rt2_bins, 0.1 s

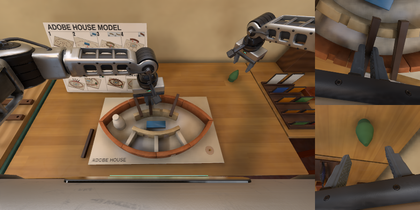R 596 -409 105, 18 -30 -94, 86 51 0, 62. L 404 34 70, 0 0 -100, -13 99 0, 11. Base. Head 0 58. Camera 109 0 517, 53 0 -85, 0 -100 0

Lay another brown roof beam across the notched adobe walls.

0 128 128 128 128 128 128 110 128 128 128 128 128 128 198 128 128 128 128 128
